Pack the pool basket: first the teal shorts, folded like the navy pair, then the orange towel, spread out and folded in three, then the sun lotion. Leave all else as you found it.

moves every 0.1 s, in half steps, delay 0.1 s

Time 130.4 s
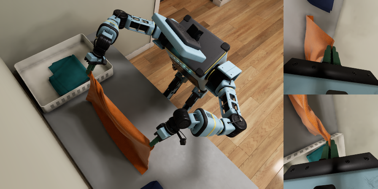C558 R438764448455581462438441448004e478738541 L528764342444577471440437450004e631747363

R537560533507500490500 L537560533506500495500
R540558533507500490500 L539558535506500492500
R542560534509500492500 L542558534506500492500
R543556535509500492500 L542556534505500494500
R544558538507500490500 L543558535505500494500
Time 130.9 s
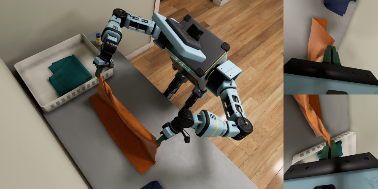C558 R449781457461586468434450444004e478743550 L539780351448582474437443447004e642753361

R544556538507500490500 L542556537506500492500
R543556535507500490500e502514527 L544556538506500492500
R543558535507498490500e503512522 L545558537506500492500
R545556537508500489500 L545556537507500490500
R545556537511500486500 L544556538510500490500e529508505
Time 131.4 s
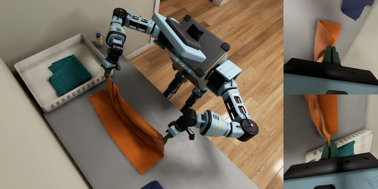C558 R461796467469591474430459441004e478748558 L551796361453586478434450444004e652759362

R544558538514500485500 L542556537510500490500
R544558538514500485500 L543556535508500489500
R544556538512500484500 L545554537510500487500
R545554537512500484500 L545552537511500488500
R543550535512500487500 L542550537510500490500
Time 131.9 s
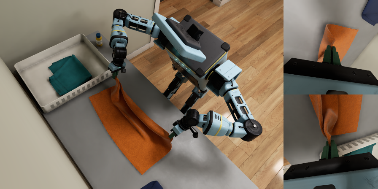C558 R473812478482597485426476437004e478753563 L563811371462591486430462440004e660762363

R543548535512500487500e501510508 L542548537508500489500
R543546535511500486500e502508507 L542546537508500489500
R542544534511500486500 L543544535508500489500
R542540537511500486500 L543540535508500489500
R541536536511500486500 L542536534508500489500
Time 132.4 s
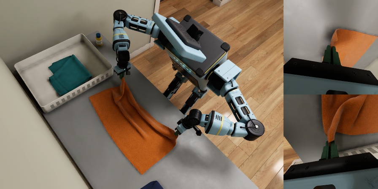C558 R485825487495600495424493436004e479757565 L575823382471595493427473438004e665766365

R542534534512500487500 L542534534510500490500
R542532534512500487500 L542532534510500490500
R542530534511500486500 L540530533508500489500
R540526533510500487500 L539526535507502490500
R536524532510500487500 L536522532507500490500e515498504
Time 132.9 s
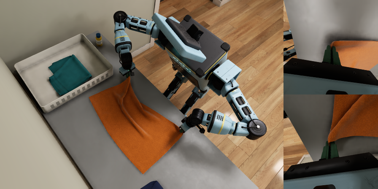C558 R497833497507600506424509436004e479761568 L586832391480598501425485436004e670768367

R537520531510500487500 L535520529509500492500e514496505
R535518529510500490500 L534518528508500493500
R532516527509498492500e500502503 L532516527505500494500
R531514526507500490500 L524512518505500494500
R527512523507500490500 L510506507
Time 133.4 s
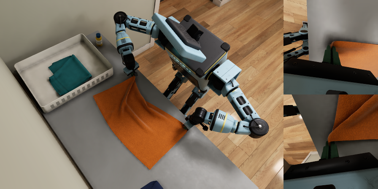C558 R506839505517598514426522437004e480764569 L596837399486599507424494436004e675768369

R516508515 L502502501
hold
hold
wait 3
R498500499500500500516 L500500500500500500516
R497498498500500500532 L500498500500500500532
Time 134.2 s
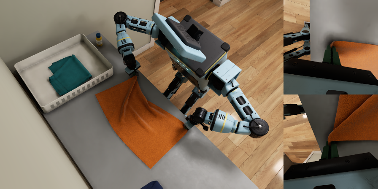C558 R509840508520597517426526438004e480764570 L596838399487599508424495436004e675768369

R497496498 L500496500
R497492498500500500522 L498492499500500500513
R494480498 L495480496
R494470498 L494470495
R495468496499506504500 L491470498500506500500
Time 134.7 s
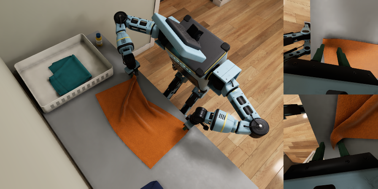C558 R508837507520597517426526438040e480764570 L596835399487599507424495436041e675768369

R494472495498512509500 L490474500500512500500
R494474491499514512500 L489476502500516500500
R494470488499516512500 L487474500501516498500
R494468488498518513500 L484470501503518500500
R492466487499520514500 L483468502502520501500
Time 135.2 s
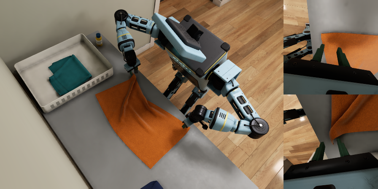C558 R506829505514598514418519445040e480761571 L593828398488599509417495444041e672766367

R492464484499520514500e496476482 L482468504502522501500
R492462481498520516503 L483468502503522500500
R491462478497522518500 L480466503503524500500
R491462476498524516500 L481466506500524500500
R492460474499528512500 L481468506500528500500
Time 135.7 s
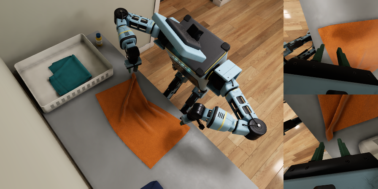C558 R504819500501599510407505462043e480755568 L588819399490599514407496462041e667764365

R493460472496534505500 L480468507500534500500
R494460468496536502500 L480468507498536499500e463482489
R495460466497536500500 L480468510498536499500
R496460462497536500500 L478468509500536497500
R496460459497536500500e497474468 L478468509500536497500
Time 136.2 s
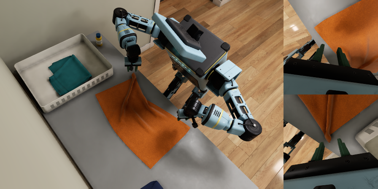C558 R502808492498600508400499493043e478749560 L583810401495599515400496493041e657760363

R497460458497536500500e498472466 L478468509498536499500
R498462456496536499500e501470466 L479470512498536499500
R499464452494536501500e501474463 L480472513498536499500
R497466450496536502500e500478460 L479472512498536499500
R497468450497534500500e503476457 L479474512500534500500
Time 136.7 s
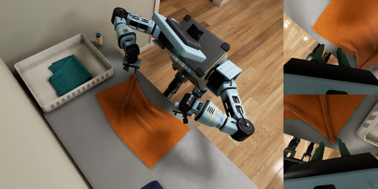C558 R502797480500600505404498527043e478742551 L577801404502599514404498527041e644756361

R497468450497532500500 L480476513500532500500
R499470449497532500500 L482478511498532499500
R500472450497530500500 L482480511498530499500
R501474453497528500500 L483482512500528500500
R499476454496526502500 L483484512500528500500
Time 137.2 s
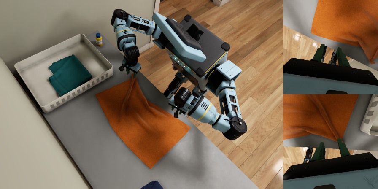C558 R501789466501600503417499556043e479736539 L572795407507599512417499556041e633753361

R498480456496524502500 L486486512498526499500
R500482457497524500500 L487486510498522499500
R500484460497522500500 L487488510500520500500
R500486467497518500500 L488490509500518500500e479488504
R500492480
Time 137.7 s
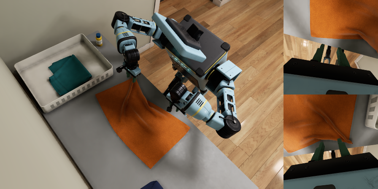C558 R501783454500600501432500574043e481732528 L568791410510599509432500573041e625752363

L499498502500502500500
R500500500500500500500
hold
R500502503 L500502500
R502514517501500498500 L508512499
R503528532502502497500 L518524496
